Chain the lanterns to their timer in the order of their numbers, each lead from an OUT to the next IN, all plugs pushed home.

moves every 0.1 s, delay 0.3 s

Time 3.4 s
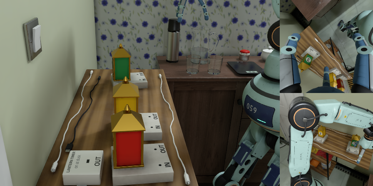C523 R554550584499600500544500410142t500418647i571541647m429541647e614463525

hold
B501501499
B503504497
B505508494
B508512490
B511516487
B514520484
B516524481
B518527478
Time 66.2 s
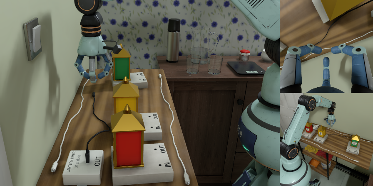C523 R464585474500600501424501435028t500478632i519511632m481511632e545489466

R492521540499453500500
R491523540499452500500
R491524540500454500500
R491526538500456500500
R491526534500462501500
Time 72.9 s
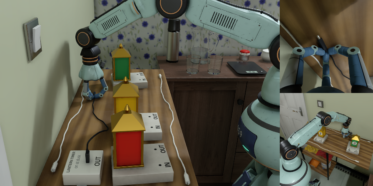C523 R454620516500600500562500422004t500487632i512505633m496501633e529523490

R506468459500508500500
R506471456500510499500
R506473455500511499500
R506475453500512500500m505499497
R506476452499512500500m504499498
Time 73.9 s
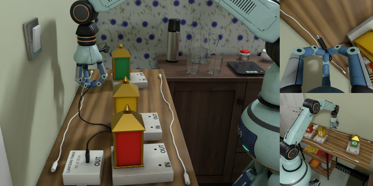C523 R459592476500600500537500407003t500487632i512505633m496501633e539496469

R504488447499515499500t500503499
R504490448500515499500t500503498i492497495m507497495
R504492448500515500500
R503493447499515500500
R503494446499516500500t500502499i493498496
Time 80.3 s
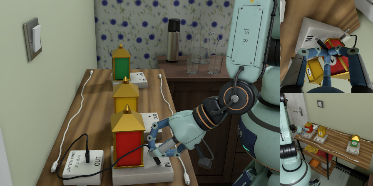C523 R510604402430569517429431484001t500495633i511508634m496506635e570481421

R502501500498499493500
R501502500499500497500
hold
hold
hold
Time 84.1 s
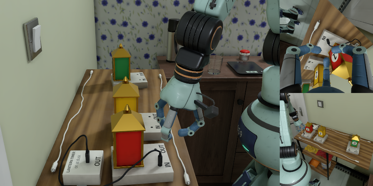C523 R522588398483598504402483492031t500477632i520512633m480512633e578468441

hold
hold
B500498500
B499494500
R500500501 B497490500
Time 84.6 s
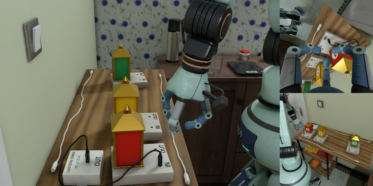C523 R525584397483598504402483492030t500477633i520512633m480512632e581467443

B496486500
B496482500
B495478500
B494475500
B494472500
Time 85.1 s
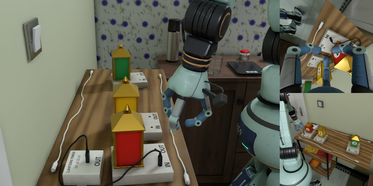C523 R526584401483598504402483492030t500477633i520512633m480512632e582467447

B493469500
B493467500
B492466500
B492464500
B491462500
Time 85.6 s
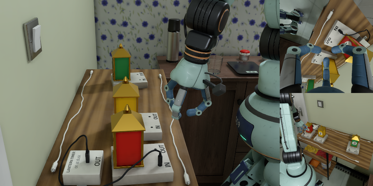C523 R528584415483598504402483492030t500477633i520512633m480512632e585467461

B491462500
B491462500
B492463500
B492464501
B492465501
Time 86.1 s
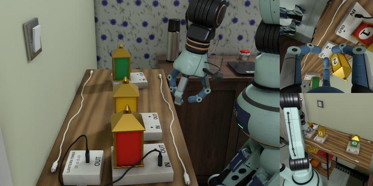C523 R532584436483598504402483492030t500477633i520512633m480512632e589467481

B492467500
B493468500
B494471500
B494474500
B495477500
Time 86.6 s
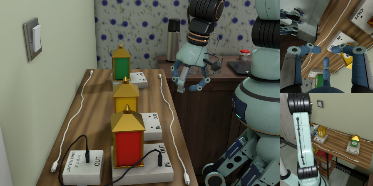C523 R536584456483598504402483492030t500477633i520512633m480512632e593467501

B495480500
B496484500
B497489500
B499493500
hold
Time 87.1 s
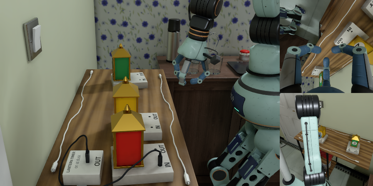C523 R539584469483598504402483492030t500477633i520512633m480512632e595467515

hold
hold
hold
hold
hold
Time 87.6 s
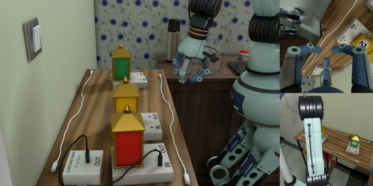C523 R539584473483598504402483492030t500477633i520512633m480512632e596467518

R499503489500500499500t500501500i499500500m501500500
R498507476499501498500
R497511461499501497500
R497513450499502497500
R496515444499502496500
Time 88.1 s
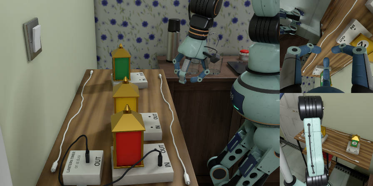C523 R539584471483599504402484492030t500477633i520512633m480512632e595467517

R495517441498502496500
R495518440498502496500
R495518440498502496500
R494519440498502496500
R494521441498502496500
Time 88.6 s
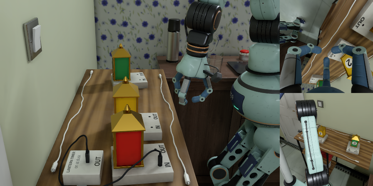C523 R537592444490599503401491496029t500478633i520512633m481511632e585479499

R494522444498502496500
R493523450498501497500
R493522463
R493520477498500500500
R495512489
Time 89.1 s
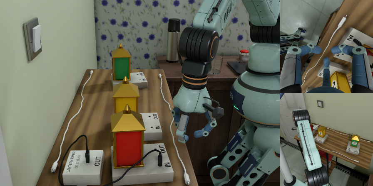C523 R535602412499600501400499500029t500478633i520512633m481511632e577502477

hold
hold
hold
R500500500
hold
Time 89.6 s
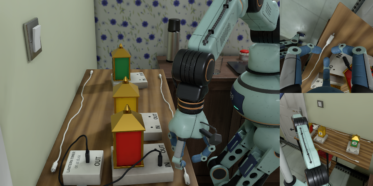C523 R532611400500600500400500500029t500478633i520512633m481511632e575516469

hold
R499507499
R498515499
R498518499
R499517499
R500516500
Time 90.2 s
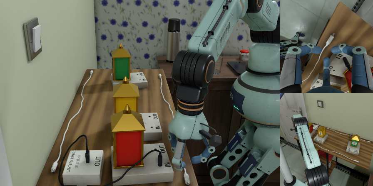C523 R532613400500600499400500500029t500478633i520512633m481511632e575517469

R500515500500499500500
R500509500
hold
hold
R500501500t500504500i496498500m504497500
